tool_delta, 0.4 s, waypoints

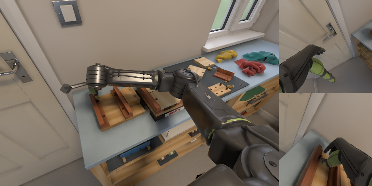R -209 426 438, -5 99 11, -48 -12 87, 9, tips 15 30 124, 15 64 125, 7 44 74, -9 40 66, -21 39 60. L -499 193 177, 1 100 0, 45 0 -89, 96, tips 15 12 123, 21 -106 124, 4 -106 125, -13 -107 122, -28 -104 102. Base. Camera 510, 0 69 73, 100 0 0

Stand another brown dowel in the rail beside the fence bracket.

R361465448502497532499t500500500i500500500m500500500r500500500l500500500 L500500500t500499500 B500500500
